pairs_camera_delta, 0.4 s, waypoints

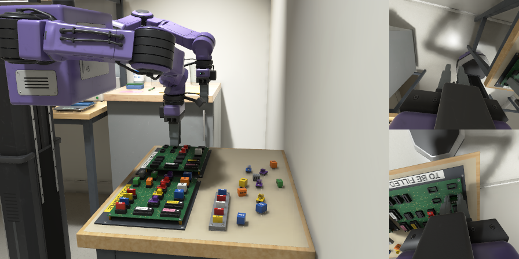R -62 38 1156, 1 97 24, 15 -24 96, 18. L 37 -113 1384, 1 97 25, -14 25 -96, 19. Base. Camera 357, -1 -97 -24

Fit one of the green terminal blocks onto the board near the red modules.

R: position x=+0 y=+14 z=+3 rotation rx=+0.1 ry=+0.0 rz=+0.0 grip=-17 | L: position x=+0 y=+0 z=+1 | base forward=+0 left=+0 turn_left=+0.0
